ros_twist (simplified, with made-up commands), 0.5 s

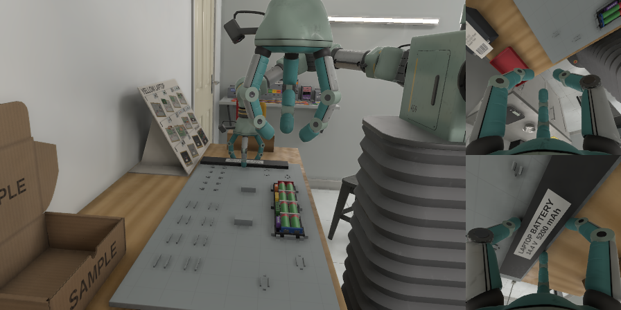R 517 -359 25, 0 0 -100, 0 -100 0, 80, tips 0 -49 147, 41 24 147, -41 24 147. L 424 387 291, 0 1 -100, -5 -100 0, 37, tips 0 27 147, 22 -13 146, -23 -13 146. Base. Camera 450 828 376, 9 -96 -27, -99 -10 3

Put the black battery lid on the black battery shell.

right_twist: {linear: {x: 0.001, y: -0.001, z: 0.030}, angular: {x: 0.00, y: 0.00, z: 0.00}}
right_gripper: {position: 0.052}
right_thumb: {thumb_x: 0.000, thumb_y: 0.022, thumb_z: -0.004}
right_index: {index_x: -0.016, index_y: -0.015, index_z: -0.004}
right_middle: {middle_x: 0.017, middle_y: -0.015, middle_z: -0.004}
left_twist: {linear: {x: 0.000, y: 0.000, z: 0.000}, angular: {x: 0.00, y: 0.00, z: 0.00}}
left_gripper: {position: 0.036}
left_thumb: {thumb_x: 0.000, thumb_y: 0.000, thumb_z: 0.000}
left_index: {index_x: 0.000, index_y: 0.000, index_z: 0.000}
left_middle: {middle_x: 0.000, middle_y: 0.000, middle_z: 0.000}
cmd_vel: {linear: {x: 0.000, y: 0.000}, angular: {z: 0.000}}
